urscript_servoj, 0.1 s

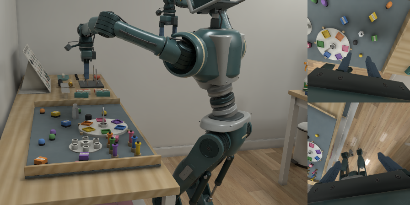R joints 138 42 -107 106 -53 97 -120, 378 -174 389, 0 0 -100, 0 -100 0, 110. L joints 117 38 -124 77 -65 81 -100, 543 267 226, -1 0 -100, 75 -66 -1, 44. Torso joints 399. Base. Camera -640 1410 557, 55 -79 -27, -82 -58 4
servoj([2.4033, 0.7374, -1.8696, 1.8429, -0.9195, 1.6907, -2.0902]) # right
rq_move(0) # right
servoj([2.0401, 0.6549, -2.1558, 1.3491, -1.1397, 1.4059, -1.7405]) # left
rq_move(154) # left
set_torso([0.399])
set_base([0.000, 0.000, 0.0000])

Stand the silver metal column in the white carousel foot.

servoj([1.9467, 0.6403, -2.1859, 1.2438, -1.1487, 1.3378, -1.7162]) # left
